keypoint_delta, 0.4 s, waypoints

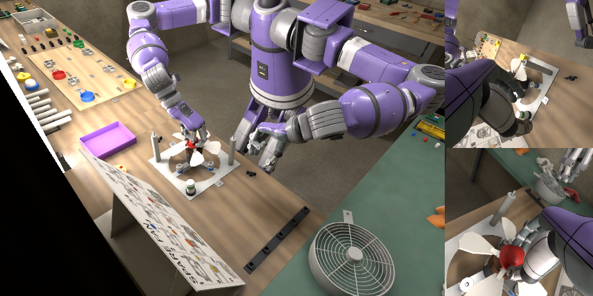R -68 613 667, -1 100 0, 87 1 -49, 32, tips 15 23 124, 24 71 126, 6 70 125, -10 40 64. L 125 534 518, -37 91 -18, 44 0 -90, 39, tips 15 -20 124, 24 -74 125, 6 -74 125, -10 -40 66. Base. Camera 727, 3 70 72, 100 -4 0

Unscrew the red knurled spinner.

R500499501526501516478500482t500500500m500500500r500500501 L500500500502500495498500503t500500500i500501500m500500500r500500500 B500500500
